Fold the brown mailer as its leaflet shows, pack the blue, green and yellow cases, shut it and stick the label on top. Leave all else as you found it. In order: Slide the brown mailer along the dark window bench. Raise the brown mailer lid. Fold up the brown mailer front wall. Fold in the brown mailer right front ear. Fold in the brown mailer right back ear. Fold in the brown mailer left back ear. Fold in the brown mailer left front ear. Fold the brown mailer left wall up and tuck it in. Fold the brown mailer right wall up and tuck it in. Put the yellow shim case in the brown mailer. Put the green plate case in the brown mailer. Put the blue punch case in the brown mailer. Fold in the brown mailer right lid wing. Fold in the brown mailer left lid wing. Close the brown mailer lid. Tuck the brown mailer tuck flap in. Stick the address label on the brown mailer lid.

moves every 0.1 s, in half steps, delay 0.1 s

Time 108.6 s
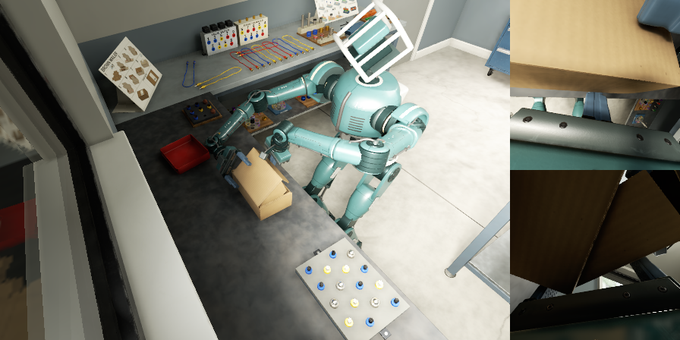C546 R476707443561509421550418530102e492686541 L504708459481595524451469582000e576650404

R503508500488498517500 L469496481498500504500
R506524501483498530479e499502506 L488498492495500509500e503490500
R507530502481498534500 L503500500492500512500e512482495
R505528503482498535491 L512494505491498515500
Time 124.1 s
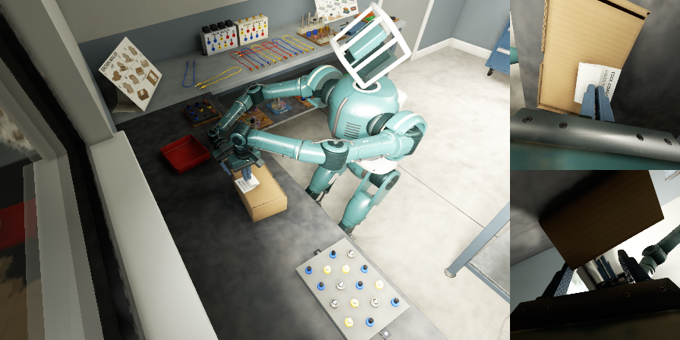C546 R471706456553517417583471547076e488685559 L480703437501600501413501451009e551656416

R533426566526500515500e517424574 L579444479498498501528e555462421
R547430567526500515500e525434575 L596458475e565466413
R548436564523498512500e528448565 L599460478500500500525
R531462541516498507500e519470539 L599464478
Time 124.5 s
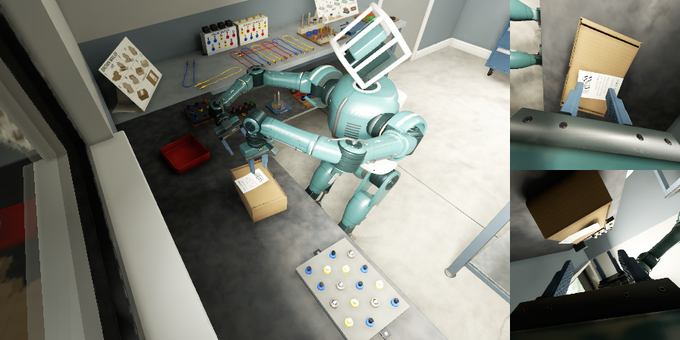C546 R476690469550536421587472542076e491669574 L494689433499600500413500450045e561647403

Re506486511 L590466478499500498500
R500500500 L559480483
L523494494
hold
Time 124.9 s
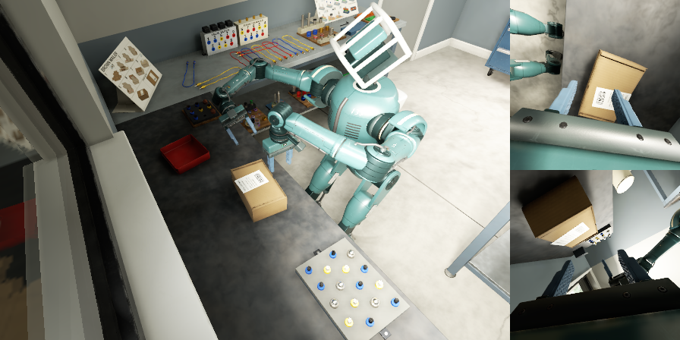C546 R480685474549544424587472540076e494665579 L512682429499600500413499450061e574644391

hold
hold
hold
R517508496503488526488 L472512510500500500497
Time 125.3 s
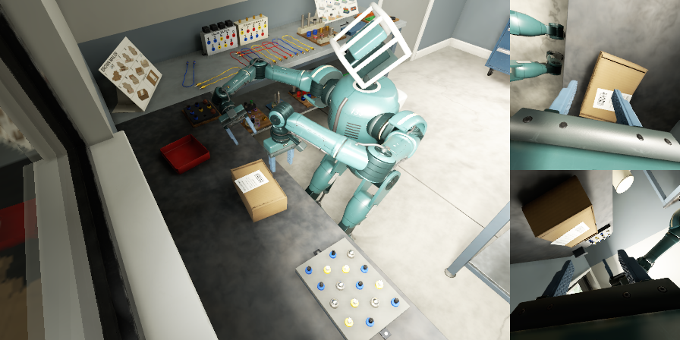C546 R480685474549544424587472540076e494665579 L512682429500600500413500450061e574644391

R535516492508476551477 L444524517500498500496
R545518489510470562500 L431532523
R544518490511470564480 L433532522
R544516490509472565500 L434534521
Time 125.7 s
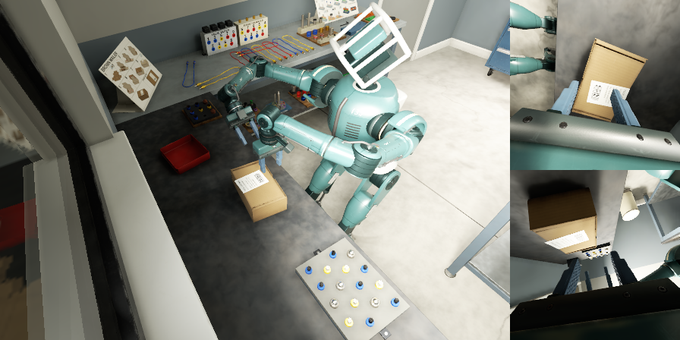C546 R487688472542563435584499554049e493662577 L501687433501600500414500449057e567646397

R544518490508472563486 L437538521501498502496
R542520489510470562500 L443546519
R540522488511470564485e500458474 L449554516
R537524485511470564500 L456562513
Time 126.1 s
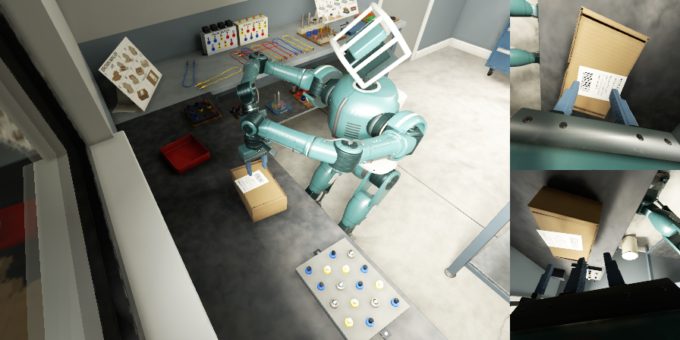C546 R496692470520582447564530571026e493656574 L488696437500600500414501449053e558650407

R534528482511470564487 L464562509498498501500
R529532479510470562500 L478540505
R523534478510472562491 L491514502500500500497
R518536478510472562500
